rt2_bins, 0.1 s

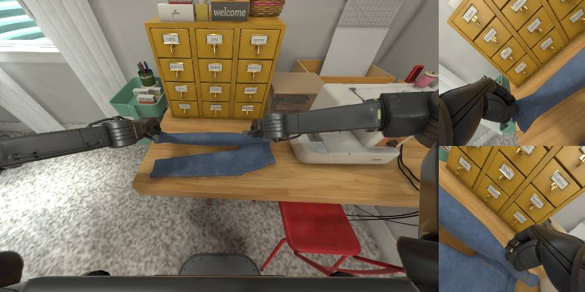R 562 -142 842, 15 0 -99, 99 -1 15, 0, tips 16 40 101, 21 50 105, 4 47 105, -10 44 103, -24 45 92. L 557 252 858, 29 0 -96, -96 0 -29, 0, tips 18 -41 101, 18 -53 107, 4 -43 103, -10 -41 102, -23 -43 92. Base. Camera 132 1 1268, 66 0 -75, 0 -100 0

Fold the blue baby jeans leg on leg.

0 128 128 128 128 127 129 255 128 128 128 128 128 128 128 128 128 128 128 128 128 128 128 127 128 128 128 127 128 255 128 128 128 128 128 128 128 128 128 128 128 128 128 128 128 128 128 128
